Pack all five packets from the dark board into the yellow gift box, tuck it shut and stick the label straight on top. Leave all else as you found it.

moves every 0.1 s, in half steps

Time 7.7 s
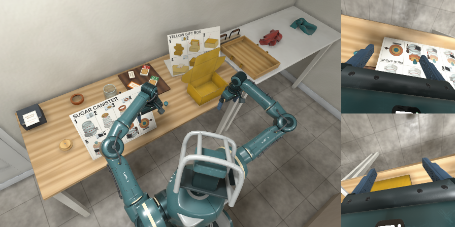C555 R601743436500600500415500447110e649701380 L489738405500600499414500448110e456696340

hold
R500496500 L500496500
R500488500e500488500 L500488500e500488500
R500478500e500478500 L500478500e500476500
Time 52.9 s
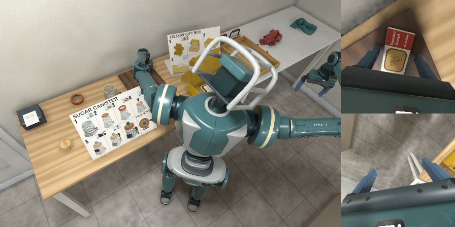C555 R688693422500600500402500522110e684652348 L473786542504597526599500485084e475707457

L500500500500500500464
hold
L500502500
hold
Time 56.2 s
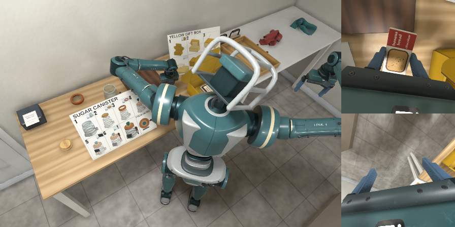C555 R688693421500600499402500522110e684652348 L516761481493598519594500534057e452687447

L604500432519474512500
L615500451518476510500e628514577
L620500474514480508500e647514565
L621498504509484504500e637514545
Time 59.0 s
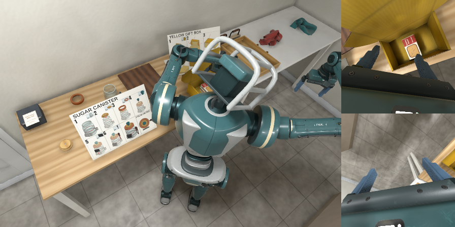C555 R688693422500600499402500522110e684652348 L580735491469586541592538489085e524678463

L478412487503570540500
L479414489505570539500
L480418491507570538500
L479420492505570539500
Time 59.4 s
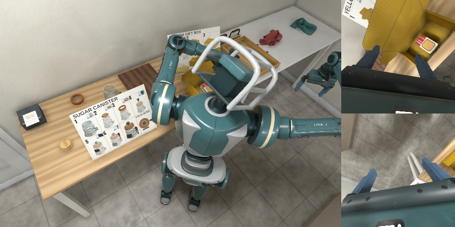C555 R688693422500600499402500522110e684652348 L576717489474575561559563449085e518663461

L480426494505570539500
L481432495506572536500
L477440497506572536500
L474450499505570539500
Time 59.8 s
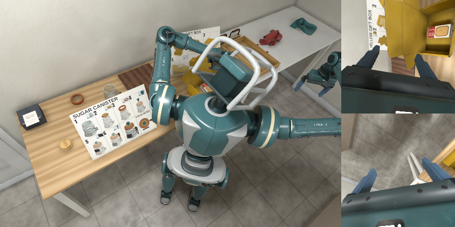C555 R688693422500600500402500522110e684652348 L571702488491566574506575434085e506652459

L468466505503570540500
L465480512503572540500
L458498516503572540500e400498478
L455512518503570540500e399508477
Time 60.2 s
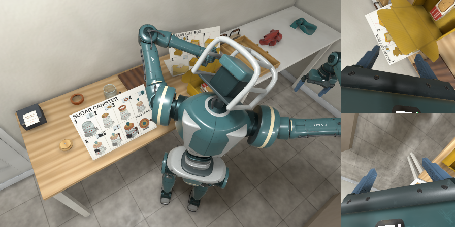C555 R688693422500600500402500522110e684652348 L563700491512565575451570448085e486648455

L455518515507570538500e400520474
L459518509513572537500e400526467
L460518503516570535500
L462516499516570535500
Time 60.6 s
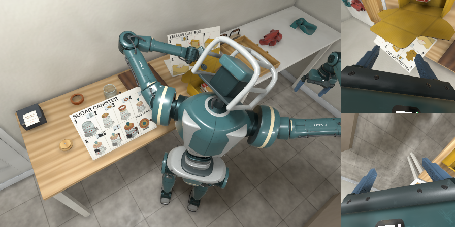C555 R688693422500600500402500522110e684652348 L554704492534564569416554491085e464654448

L465516496520570537500
L464516491523568538500
L462518491523566538500e446514453
L462518491522566540500e455510457
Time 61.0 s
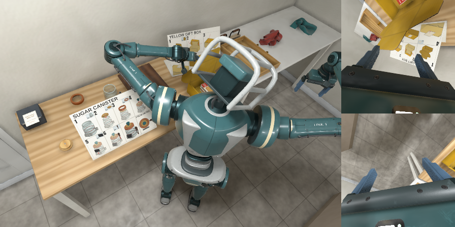C555 R688693422500600500402500522110e684652348 L546707490549565558414527544085e449659438

L462518491524566544500e468512466
L464518491521560543500e476514475
L476510496515536528500e486512488
hold
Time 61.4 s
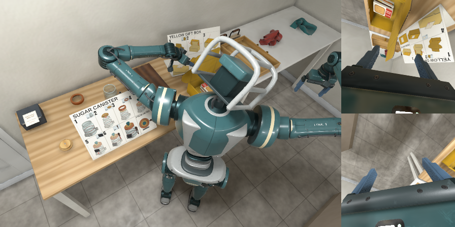C555 R688693422500600500402500522110e684652348 L539710489552570549431500573085e443662432

L500502500501502502500
hold
hold
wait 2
R502504499
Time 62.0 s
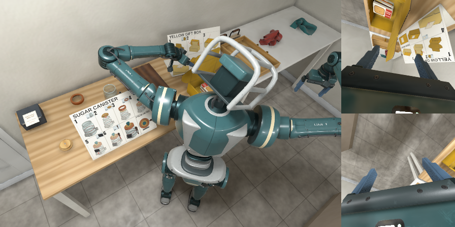C555 R688693422500600500402500522110e684652348 L540710489552570549432500573085e443662433

R504508500503502501500
R507512500505504501500e503512489
R509514499507506503500e503516486
R509518499508506502500e504520484
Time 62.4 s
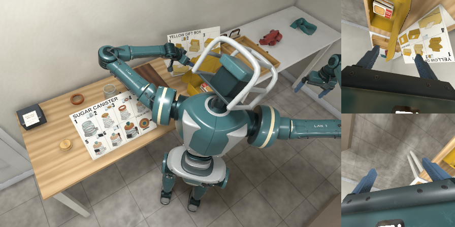C555 R690695421499600503403498524110e684654346 L540710489552570549432500573085e443662433

R508522502510506501500e504522484
R508526505511506503500e507528484
R507530508511506503500e508530486
R505534511512506504500e509534488
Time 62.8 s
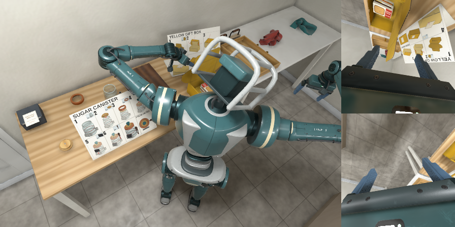C555 R692701422498599511404495529110e686660343 L540710489552570549432500573085e443662433

R498536515513504506500e508538490
R492538521515502505500e509540495
R487538529515502505500e510542501
R481536535516500504500e510544505
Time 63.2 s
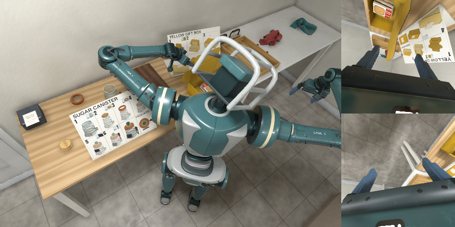C555 R690710427494597522405488530110e688669341 L540710489552570549432500573085e443662433

R474536542518498506500e510544508
R464532548518494506500e510542517
R457528552519492505500e511540522
R448522557519490505500e508532525
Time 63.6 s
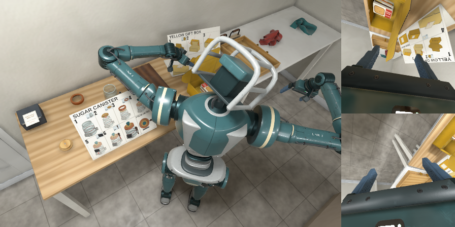C555 R684716436490594532405481525110e690679344 L540710489552570549432500573085e443662433

R442516559518488503500e508528533
R436510560520488502500e507526538
R431504560520486502500e507526543
R427498556519484500500e505512544 Le502496499
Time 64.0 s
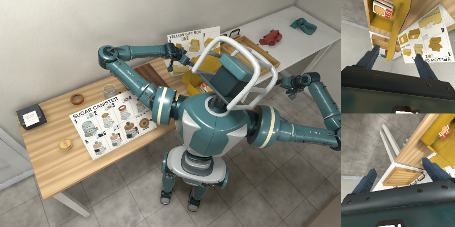C555 R670720450484588546404476512110e692685353 L540710489552570549431500573085e443662433

R423492554520482498500e504500545 Le502498499
R414484555522480494500e502492550 Le499500498
R409482550522478494500e502486553 Le500502500
R422484538517480494500e498484543
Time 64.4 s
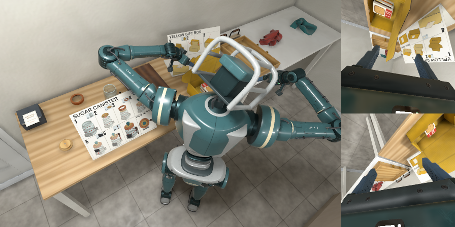C555 R653718462480581555402479495110e692684363 L540710489552570549432500573085e443662432

R433484529515482493500e498480539 Le499496498
R436484522515482493500e496476535
R443484518515482493500e494472529
R447486513514484492500e495468526 Le498506501
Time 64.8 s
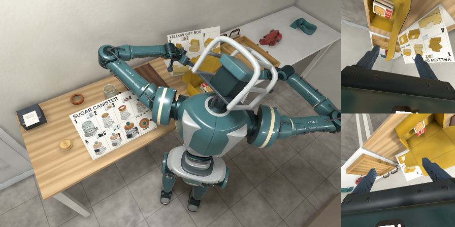C555 R640715467477576560403485482110e692679371 L540710489552570549432500573085e443661432

R454486509511486491500e495468522
R459488506509488492500e494472520
R467490504509488492500e493474516
R473494502508490493500e492474514
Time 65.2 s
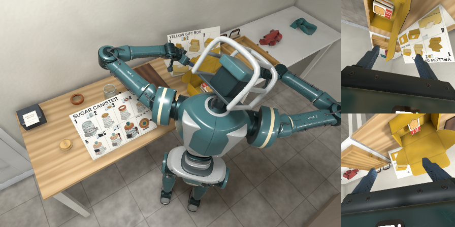C555 R631712469475573564405493471110e690672376 L540710489552570549432500573085e443662433

R479494501506492494500e494474509
R484494500504494495500e496480505
R488496500502496496500e498486504
R490498499503496498500e498490501
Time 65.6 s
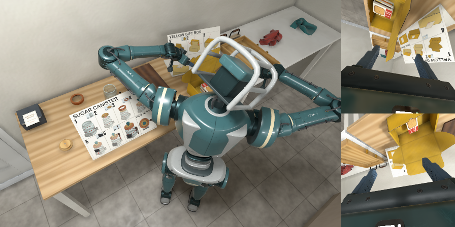C555 R626710470475571566406499465110e689668377 L540710489552570549432500573085e443662433

hold
hold
hold
B500500501
B500498503
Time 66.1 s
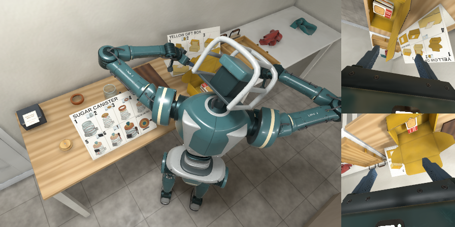C555 R625710470474570566407500464110e689667377 L540710489552570549431500573085e443662432

B500495506
B501491509
B502488512
B502485516
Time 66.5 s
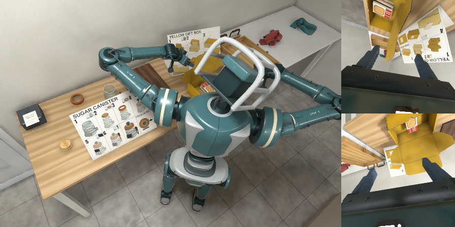C555 R626710471473571565408500461110e692667381 L540710488551570550430500571085e445662429

B502482519
B503479522
B504476526
B504475528
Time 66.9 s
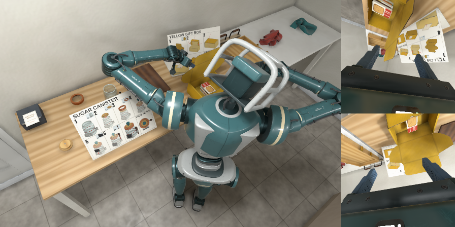C555 R628710475468571563411500455110e700667389 L540710486547570553425500566085e450662421

B504472530
B504470532
B505468535
B505466537
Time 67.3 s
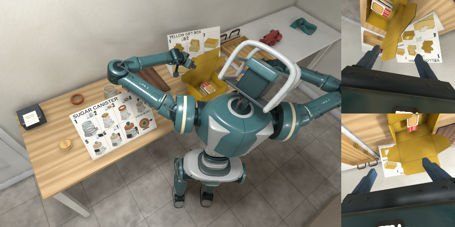C555 R629710481462571560415500447110e709667402 L542710483542570558419500558085e458662409

B506464539
R500500500 B506464539
B506463540
B506462541
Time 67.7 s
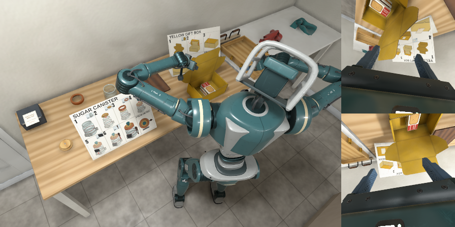C555 R631710487456571556421500438110e720667420 L543710480535570562413500550085e469662396

B506462542
B506461542
B506461542
B506462541
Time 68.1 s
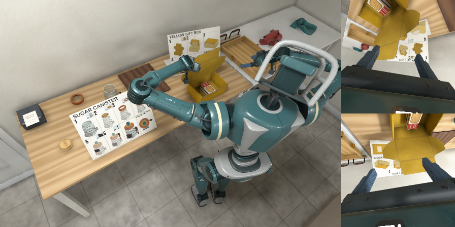C555 R631710496448571549431500428110e728667440 L546710477526570566407500537085e483662384

B506462541
B506463540
B506465538
B506466537
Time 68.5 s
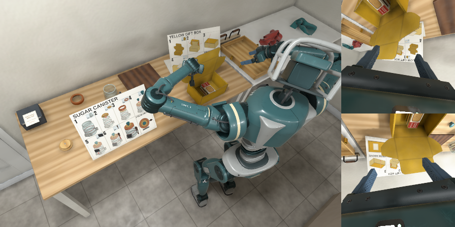C555 R631710503443571542440500420110e734667460 L548710474518570569403500525085e497662374

B505467536
B505469534
B504471531
B504473529
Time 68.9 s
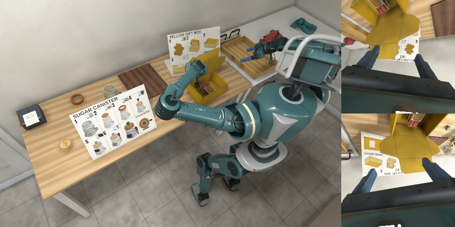C555 R630710510439571536449500414110e737667477 L551710472510570570401500515085e510662368

B504476526
B503479523
B502481521
B502484518
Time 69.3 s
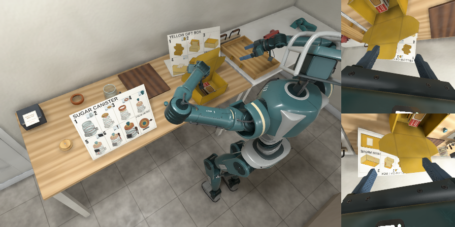C555 R629710514437571532455500411110e738667489 L552710471506570571400500508085e520662363

B502487514
B502490510
B501493507
B500497504
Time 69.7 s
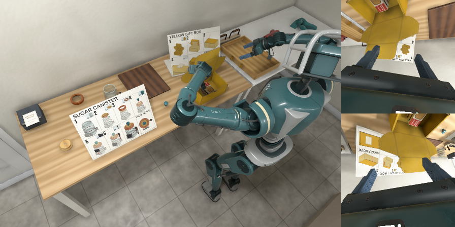C555 R628710516435571529459500409110e738667495 L554710470503570571400500504085e524662362

hold
hold
hold
hold
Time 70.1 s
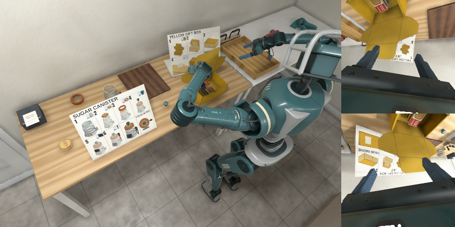C555 R628710516435571529459500409110e738667495 L553710470503570571400500504085e525662362

hold
hold
hold
R500508500e500508500 L500508500e500508500
R500522500e500522500 L500522500e500522500
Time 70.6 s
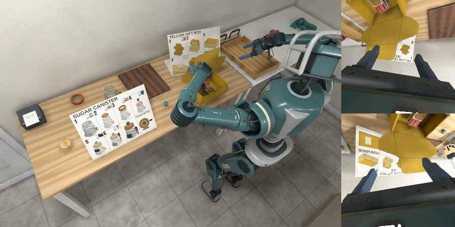C555 R628711516435571529459500409110e738668495 L553711470503570571400500504085e525663362

R500538500e500536500 L500538500e500536500
R500548500e500544500 L500548500e498544501
R500550500e500544500 L500550500e498544501
R500546500e500542500 L500546500e500542500
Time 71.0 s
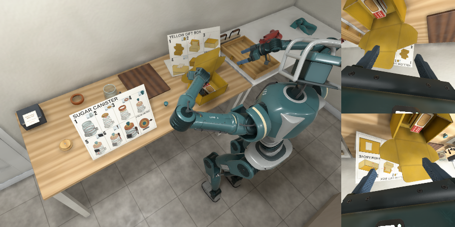C555 R628722516435571529459500409110e738677496 L553722470503570571400500504085e524672362

R500542500e500542500 L500544500e500542500
R500538500e500542500 L500540500e500542500
R500538500e500542500 L500538500e500542500
R500542500e500542500 L500540500e500542500
